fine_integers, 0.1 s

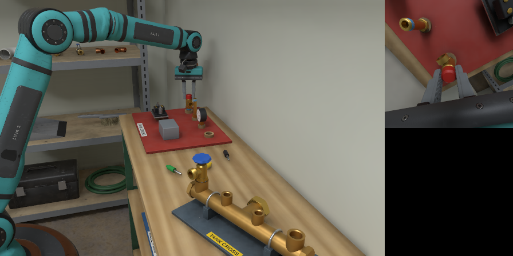R 707 496 83, 0 0 -100, -99 16 0, 24. Camera 581 -829 494, 10 92 -39, 99 -11 0
70713,49597,8350,20302,-23918,41,2406

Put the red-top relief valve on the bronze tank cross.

70756,48786,13577,20316,-23936,47,1266
